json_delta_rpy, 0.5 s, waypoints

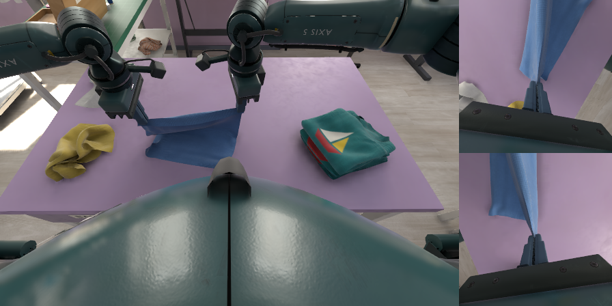R 474 -30 956, 11 1 -99, 97 20 11, 2. L 431 221 955, 12 0 -99, -99 0 -12, 2. Base. Head 0 57. Camera 99 0 1309, 54 0 -84, 0 -100 0

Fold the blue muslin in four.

{"right": {"position": {"x": 23.2, "y": -17.4, "z": 74.0}, "rotation": {"roll": 0.7, "pitch": -4.3, "yaw": -3.4}, "grip": 0.00}, "left": {"position": {"x": 34.2, "y": -15.5, "z": 73.7}, "rotation": {"roll": -0.1, "pitch": -4.1, "yaw": 0.0}, "grip": 0.01}}
